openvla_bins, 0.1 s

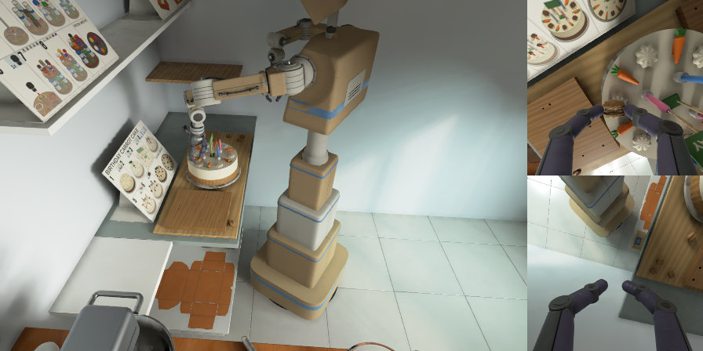R 55 -411 1778, -3 78 62, -98 9 -16, 19, tips 0 -18 146, 0 17 146. L -304 -84 1527, -11 75 66, 51 -52 68, 27, tips 0 20 146, 0 -23 147. Base. Camera 1893, 3 -78 -62

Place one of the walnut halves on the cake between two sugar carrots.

128 128 128 128 128 128 39 128 128 128 128 128 128 129 129 129 128 128 128 24 128 128 128 128 128 128 128 128 128
